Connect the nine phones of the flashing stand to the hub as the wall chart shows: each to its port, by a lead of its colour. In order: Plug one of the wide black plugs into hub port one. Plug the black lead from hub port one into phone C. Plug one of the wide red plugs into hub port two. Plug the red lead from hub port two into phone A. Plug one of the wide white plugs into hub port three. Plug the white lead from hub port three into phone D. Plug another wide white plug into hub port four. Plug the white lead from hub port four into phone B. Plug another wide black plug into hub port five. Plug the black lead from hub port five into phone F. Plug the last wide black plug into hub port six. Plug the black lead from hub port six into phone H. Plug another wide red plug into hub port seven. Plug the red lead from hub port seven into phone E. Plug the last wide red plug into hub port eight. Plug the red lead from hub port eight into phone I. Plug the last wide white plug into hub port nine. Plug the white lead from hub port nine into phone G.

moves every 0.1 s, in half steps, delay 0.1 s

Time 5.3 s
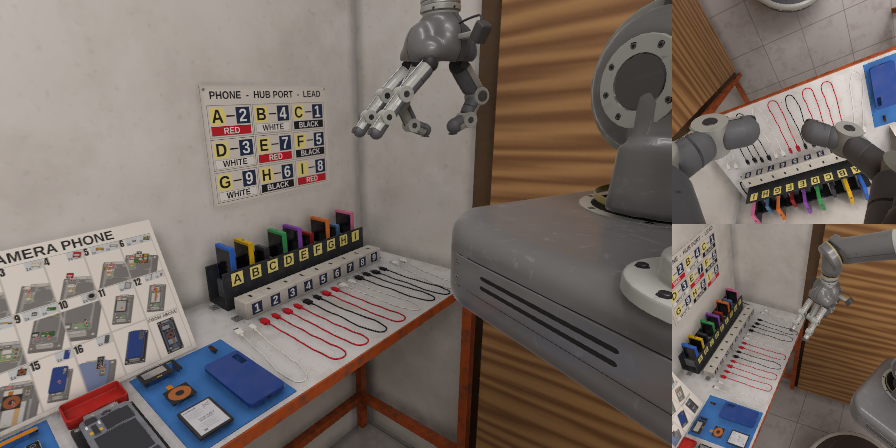C515 R540509422500600500406500467032t500469657i530625657m500524660r470625657e568397337

Rt500503501 B500500442
B500500441
B500500447
B500500459
B500500476
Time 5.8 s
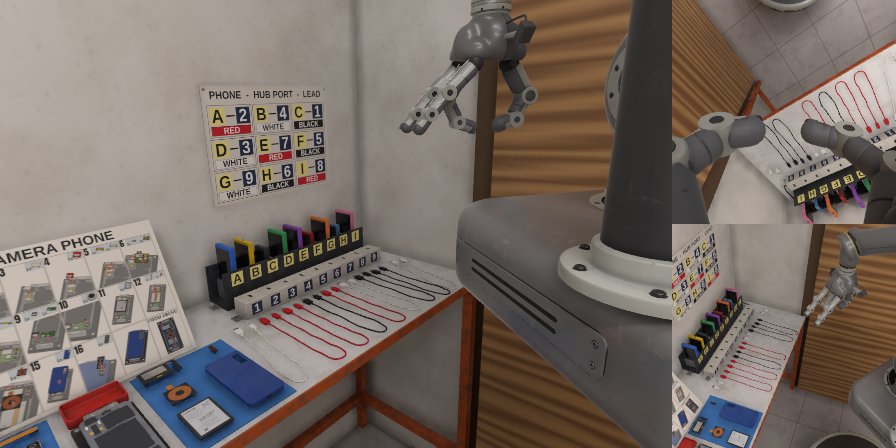C515 R562509427500600500401500487028t500473658i530625657m500524660r470625657e572397338

R498498498 B503500493
B513500500
B527500501
R499504508 B541500501
B550500500
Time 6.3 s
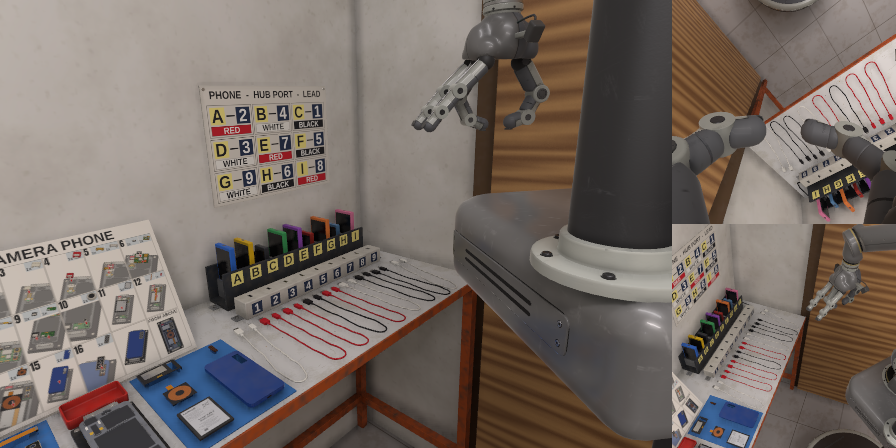C515 R565508432500600501400500492028t500473658i530625657m500524660r470625657e572397344

B555500500
B555500500
B550500500
B540500499
B528500499
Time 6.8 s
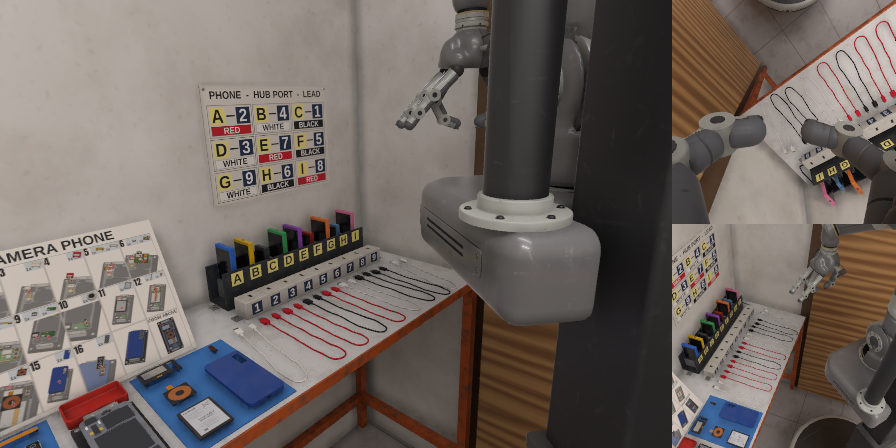C515 R563509462500600500400500492028t500473658i530625657m500524660r470625657e570397373

B513500500
B503500505
B499500515
B499500527
B500500539
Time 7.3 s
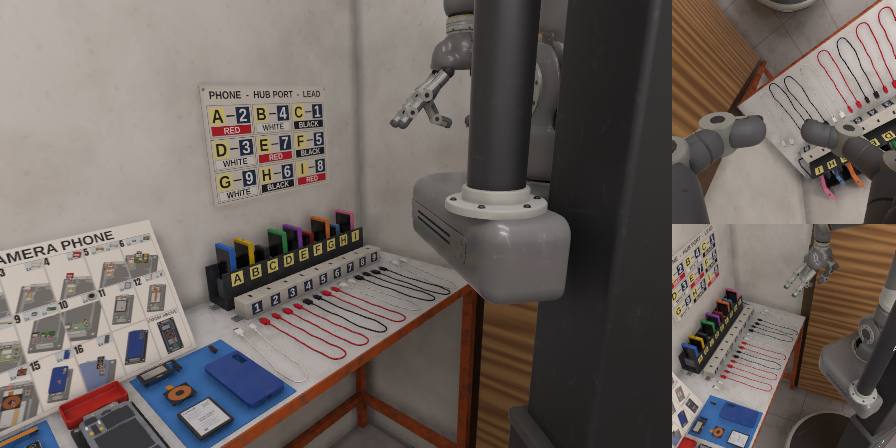C515 R560508469500600500401500490028t500473658i530625657m500524660r470625657e569397380

R498500500 B500500549
B500500558
B500500565
B500500570
B500500574
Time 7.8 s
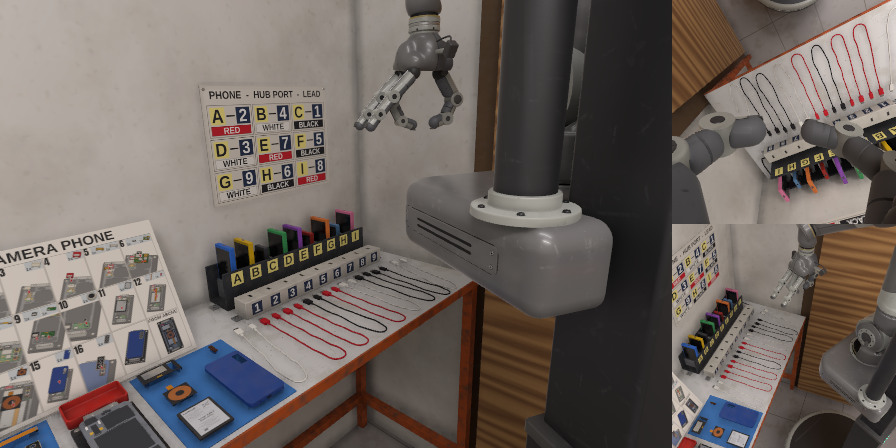C515 R539509465500600500405500470028t500473658i530625657m500524660r470625657e565397379

B500500575
B500500574
R500500500 B500500572
B500500567
B500500560
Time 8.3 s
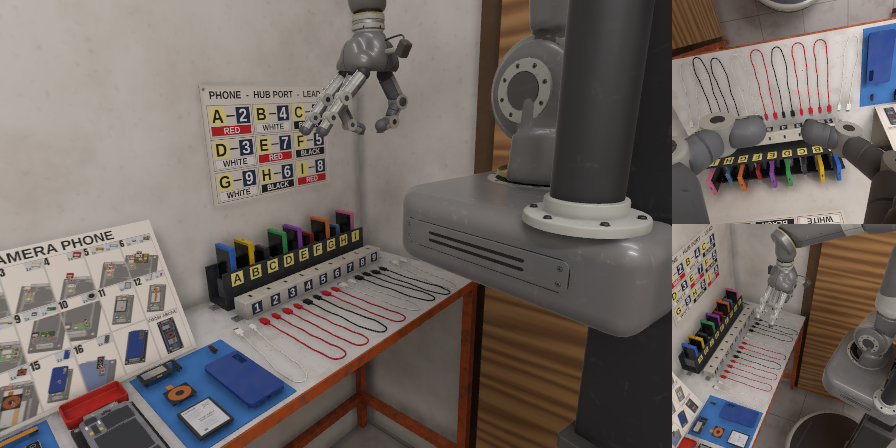C515 R512509452500600500417500444028t500473658i530625657m500524660r470625657e561397377

B500500552
B500500543
B500500531
B500500519
R502500501
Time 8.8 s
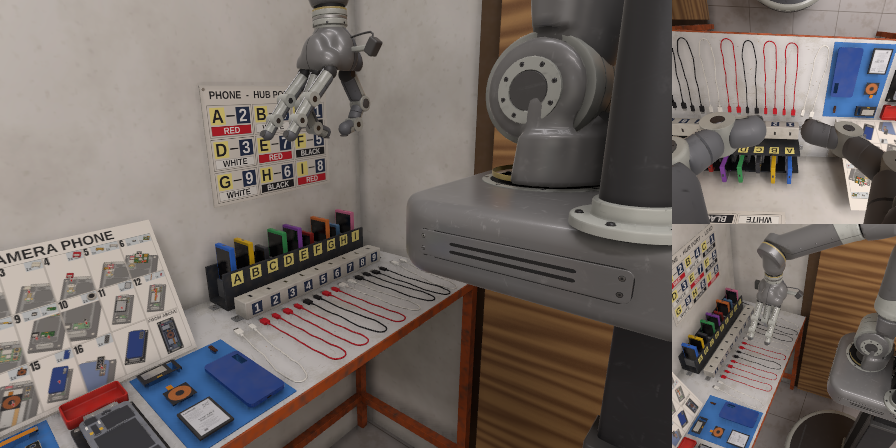C515 R496509439500600500429500430028t500473658i530625657m500524660r470625657e559397375

R502500504
hold
R500500500
hold
hold
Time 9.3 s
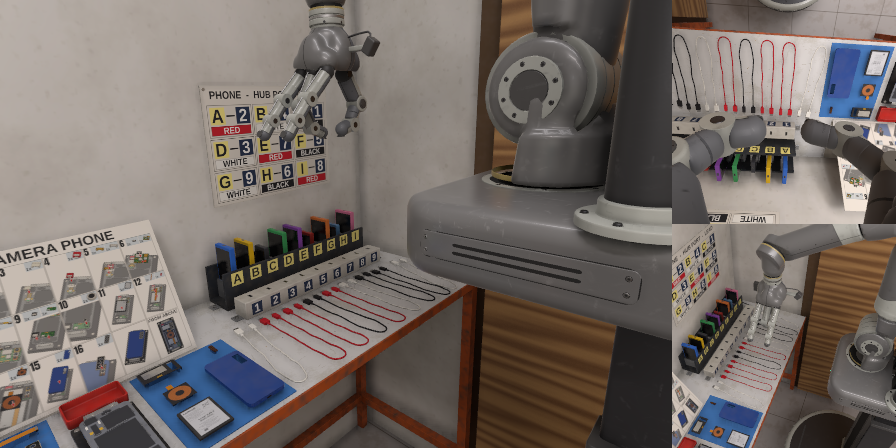C515 R496509438500600500430500429028t500473658i530625657m500524660r470625657e559397375

hold
R504508508
R507518517
R514532529498500499500
R520546541
R525558555498500499500
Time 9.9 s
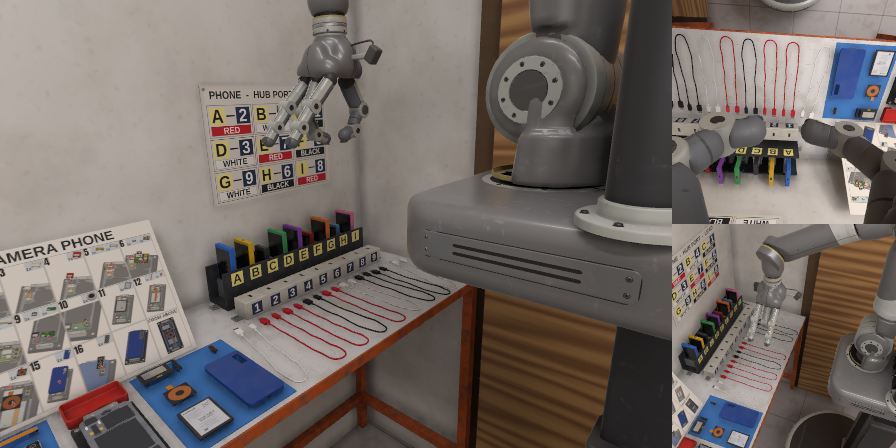C515 R498513442501600499430500429028t500473658i530625657m500524660r470625657e556398378

R529566562498500499500
R530568565500500497500
R530568565500500497500
R530570565
R531570566498500499500
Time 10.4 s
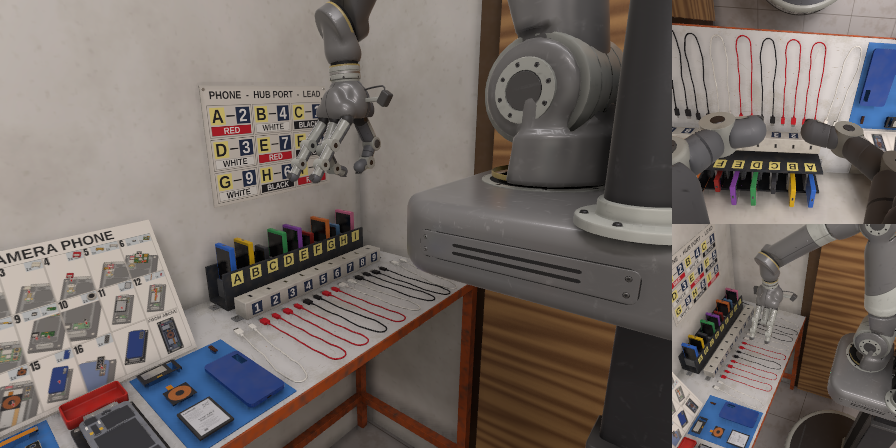C515 R505531459503600497430500429028t500473658i530625657m500524660r470625657e546401396

R531568566
R530570565500500497500
R531570564
R530570565501498498500
R530568565
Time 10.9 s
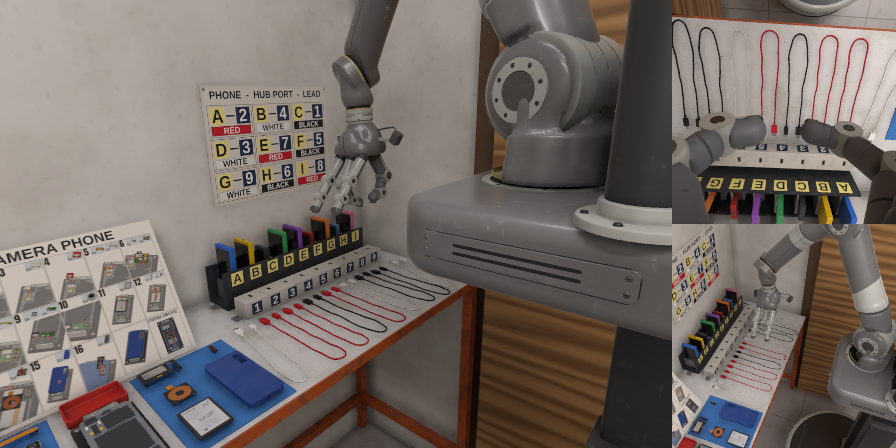C515 R514551477505600494430499429028t500473658i530625657m500524660r470625657e538411418

R528566564500500497500
R524560556
R521550547500500500500
R516534533
R511520520
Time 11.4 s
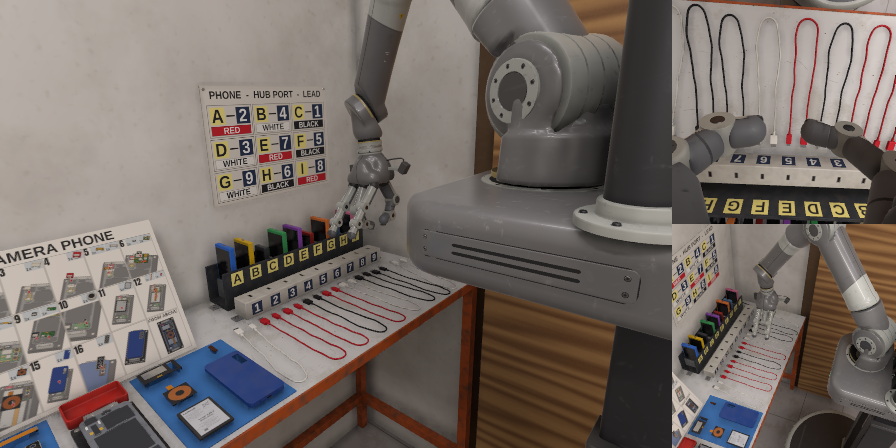C515 R521568493507599492430499429028t500473658i530625657m500524660r470625657e536425437

R504510508
hold
R500500500501500498500
hold
hold
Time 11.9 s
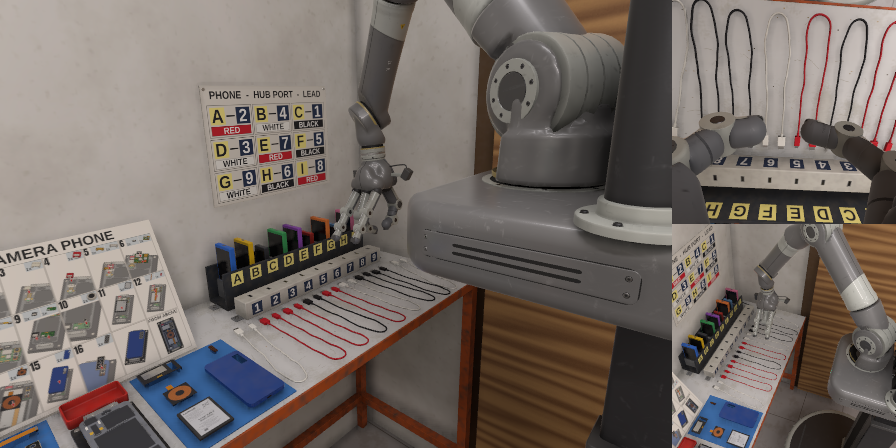C515 R523571496507600493430500429028t500473658i530625657m500524660r470625657e536427440

E499501
R500498500 E492505
E483509
E481510
hold
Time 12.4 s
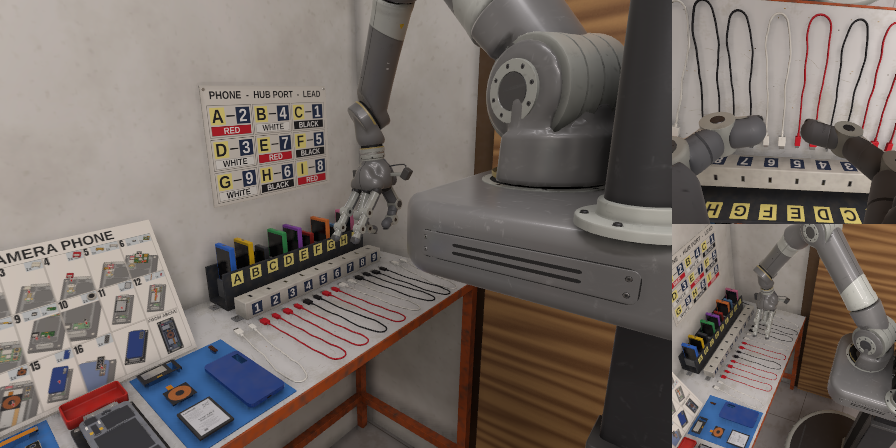C515 R523571496507599493430500429028t500473658i530625657m500524660r470625657e536427439

hold
hold
hold
hold
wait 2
R496504500502500504500
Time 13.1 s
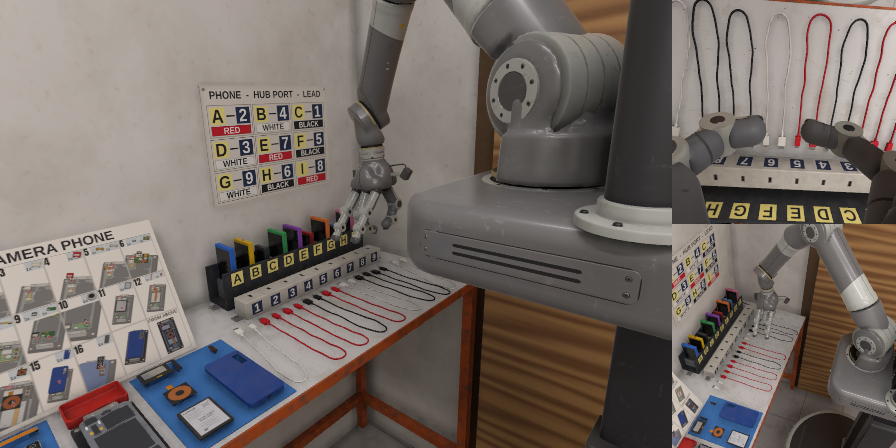C515 R523571496507599493430500429028t500473658i530625657m500524660r470625657e536427439

R491508499506500506500
R488514497510500511500
R481522496514500515500
R476528497521500520500
R470532496523500523500
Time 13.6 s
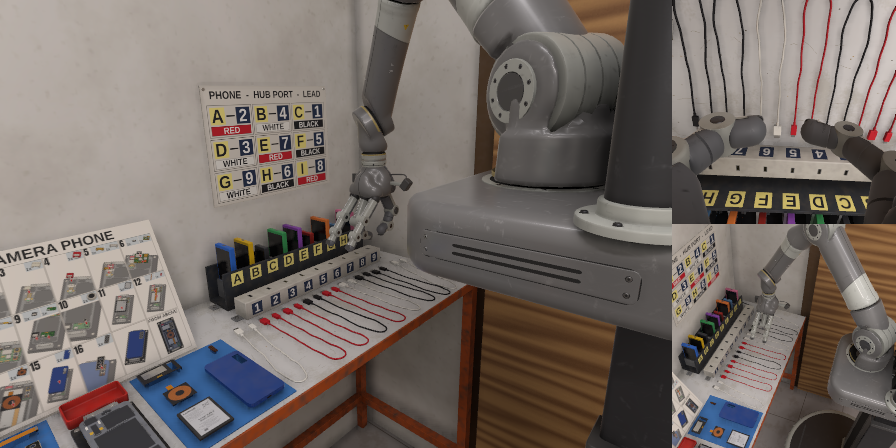C515 R519575496498600502430500429028t500473658i530625657m500524660r470625657e538426439

R469532493524500526500
R471534494525500524500
R470534496525500524500
R468536495524500526500
R470536496526500527500
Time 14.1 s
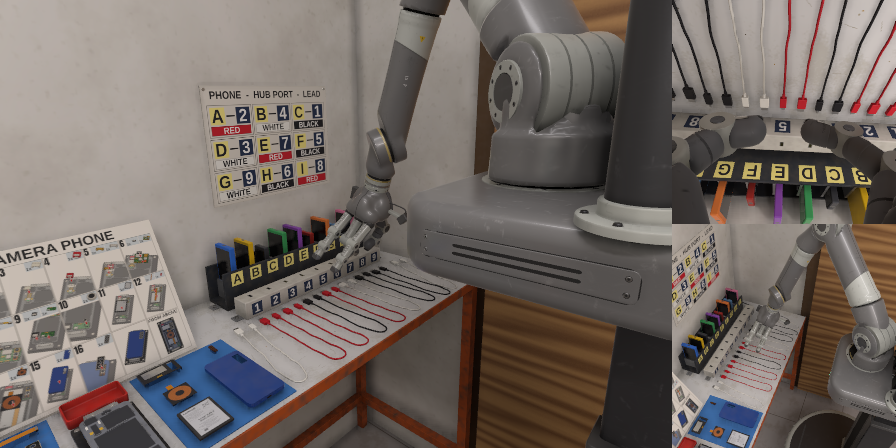C515 R509585495476594524430501429028t500473658i530625657m500524660r470625657e549429445

R470534496526500527500e586566554
R468534495526500527500e584580555
R468534495524500526500e577592551
R472532497522500522500
R477526496518500520500
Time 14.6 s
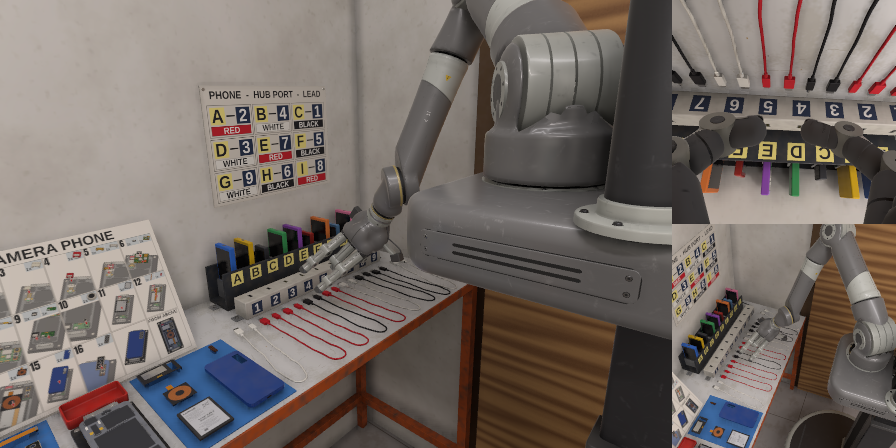C515 R501594495457579544429500430028t500473658i530625657m500524660r470625657e569447459

R481518496514500515500
R489510498510500511500
R496506500
hold
hold
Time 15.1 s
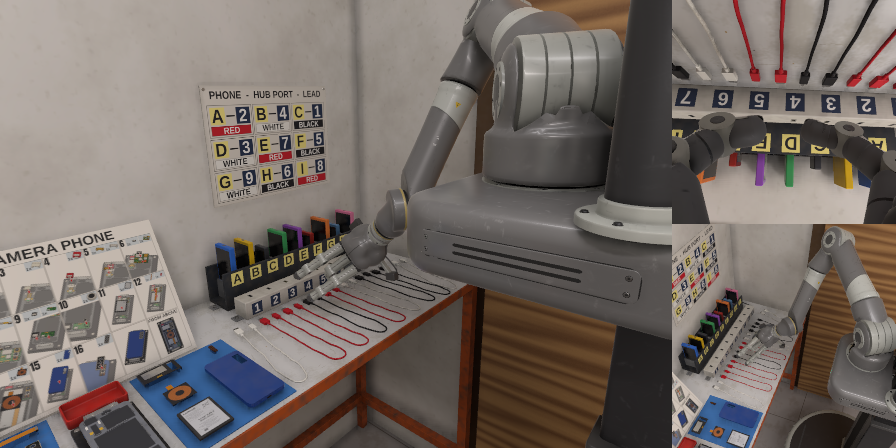C515 R497598494450570551429500430028t500473658i530625657m500524660r470625657e576461464

hold
R501498494497502501500
R503498490493506503500
R505498484491512507500
R509498477488516509500
R510498471482520510500e531504495
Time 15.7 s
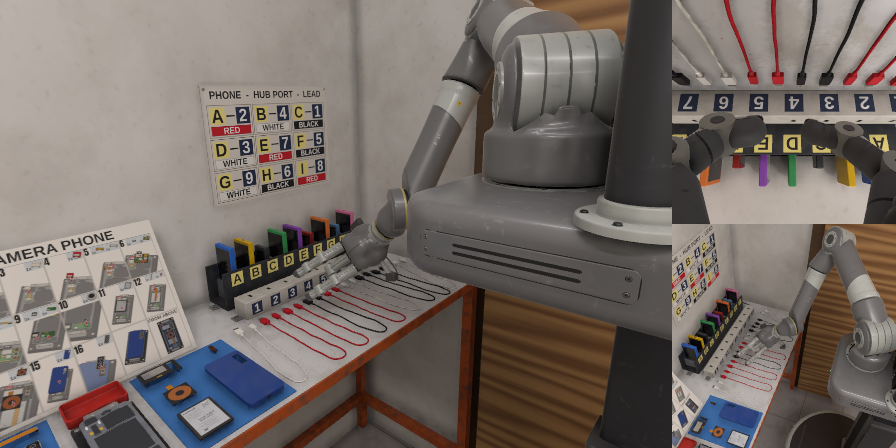C515 R498597492450571551425495434028t500473658i530625657m500524660r470625657e577461464

R510496468478524513500e534504495
R512496468478526513500
R509496470480526514500
R505498473480524514500
R505496475479524511500
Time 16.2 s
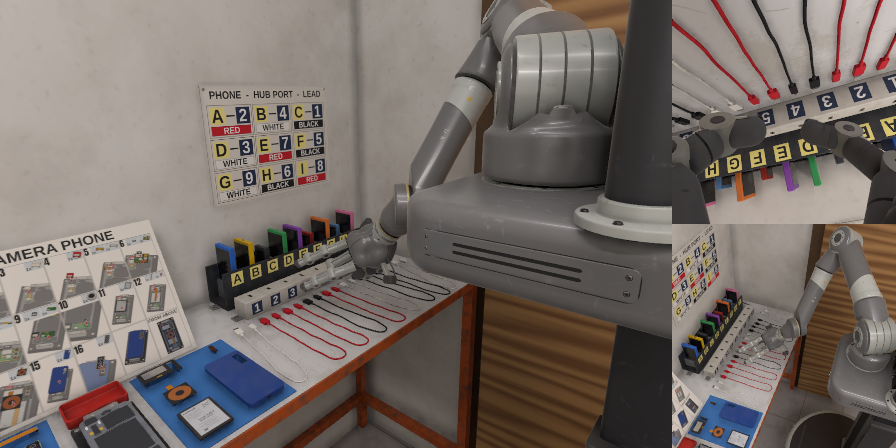C515 R501597484453574548414475455028t500473658i530625657m500524660r470625657e585462462

R504496477479526511500
R501496482479526511500e522506495
R501498482479526511500e519508495
R500496484481528512500e514504497
R499496486482528510500e513504498
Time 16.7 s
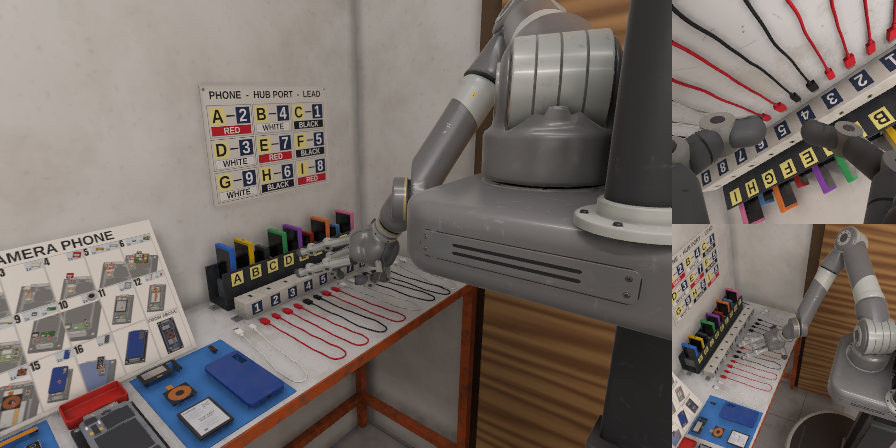C515 R502596478456578544410459485027t500473658i530625657m500524660r470625657e590463461

R498496487482526510500
R497496489481526512500
R497496489480528509500
R497496489480528509500
R495496490482528510500e510508499
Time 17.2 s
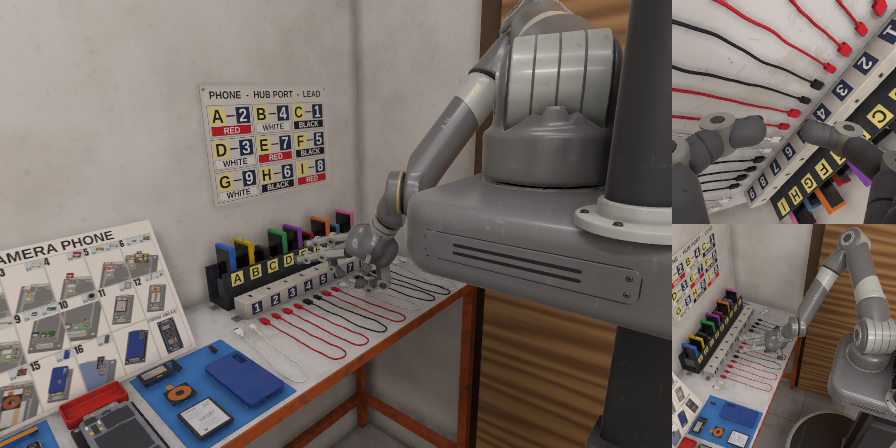C515 R502595474460582541415450518027t500473658i530625657m500524660r470625657e593464460

R495496492482528510500e510512499
R494496494483528509500e504508500
R493496496483530509500e502506501
R492496498483530509500e499504502
R492496498483528509500e499504502
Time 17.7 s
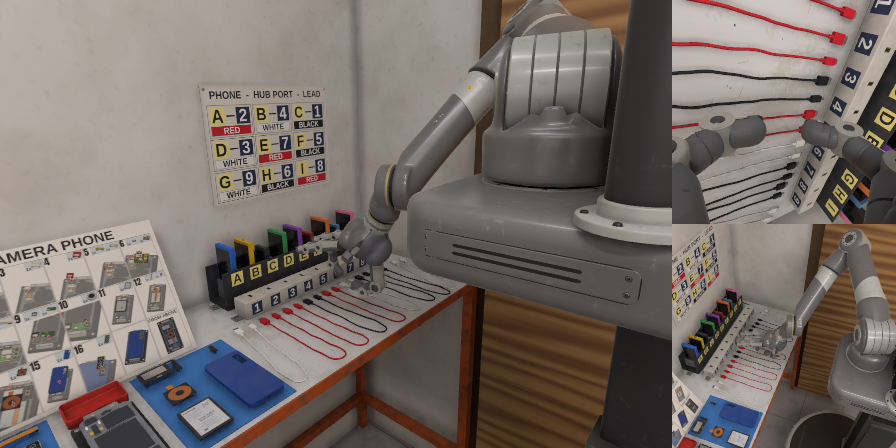C515 R500594472463585538430448549027t500473658i530625657m500524660r470625657e595466460

R490496497483528509500e499506502
R489496498484530507500e498506503
R489496503484530507500
R488496504484530507500
R488496504484530507500
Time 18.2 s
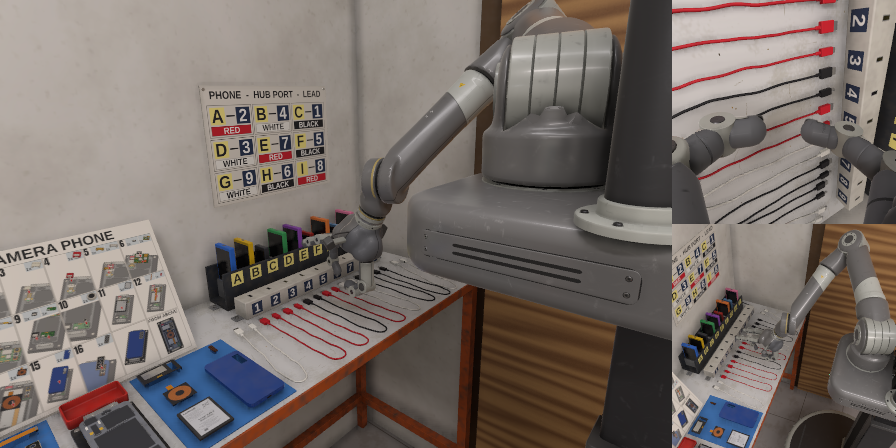C515 R497593472467588534452454575027t500473658i530625657m500524660r470625657e594467461

R488496504484530507500e493506503
R485496505486530508500e495510504
R484496507487532506500e491506507
R483496509485532505500
R482496510485530505500
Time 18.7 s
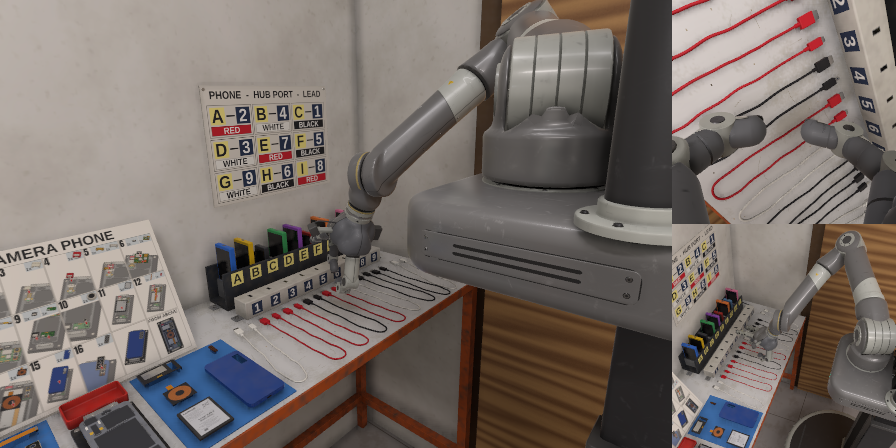C515 R494592473471591530481464591027t500473658i530625657m500524660r470625657e592469462

R485498510487530506500
R484496511487532506500e487506506
R482496515486532503500e484506507
R481496516486532503500
R479496515488532504500
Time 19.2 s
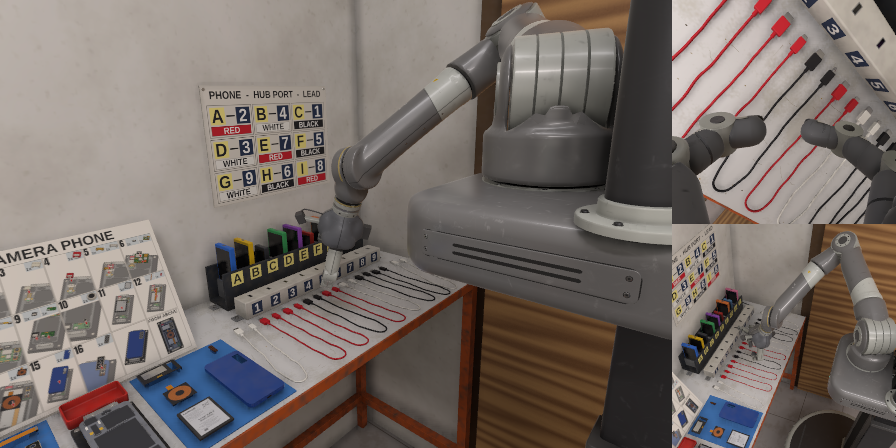C515 R489591476475593526512477596027t500473658i530625657m500524660r470625657e587469464

R478496517488532504500
R478496522488532504500e477506507
R476496525489532503500e479508508
R473496526489532503500
R471496529489532503500
